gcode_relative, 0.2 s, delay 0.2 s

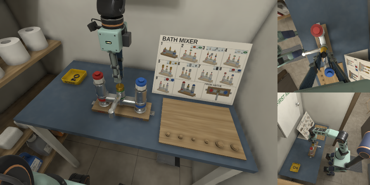R 446 -67 209, -1 0 -100, 100 -2 -1, 22. Base. Camera 62 -217 528, 69 12 -71, 19 -98 2

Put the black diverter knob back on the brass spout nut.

G91 G1 X0.0 Y0.2 Z-11.1 A0.0 B0.0 C0.0 S0.3
